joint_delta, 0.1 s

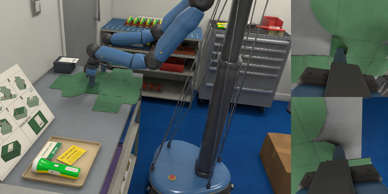R joints -11 36 48 0 -77 4, 651 -109 17, 12 2 -99, 12 -99 0, 0. L joints 0 25 73 11 -90 9, 615 171 57, 14 -19 -97, 13 -97 21, 0. Torso joints 737. Base. Camera 59 1460 744, 16 -86 -48, -97 -22 7

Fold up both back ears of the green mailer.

R500500499500500500500 L482504455499545510501 B500500500
